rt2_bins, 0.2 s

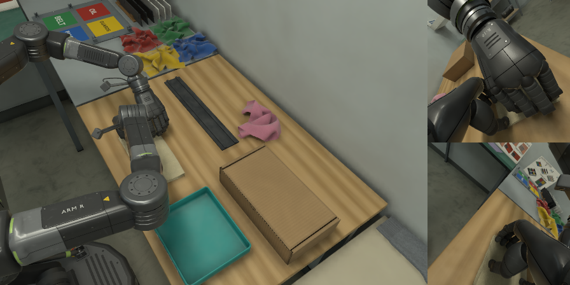R 428 115 17, 1 3 -100, 0 100 3, 39, tips 15 20 124, 21 74 125, 4 73 125, -13 73 122, -28 75 109. L 520 113 17, 1 -4 -100, 0 100 -4, 38, tips 15 -20 124, 21 -73 125, 4 -73 125, -13 -73 122, -27 -75 109. Base. Camera 278 -651 841, 36 55 -76, 84 -55 0

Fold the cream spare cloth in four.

0 128 127 128 128 129 128 193 129 137 126 128 123 127 128 125 127 128 126 128 128 126 128 128 128 129 127 127 127 194 129 119 126 128 133 126 128 130 127 128 129 128 128 129 128 128 128 128
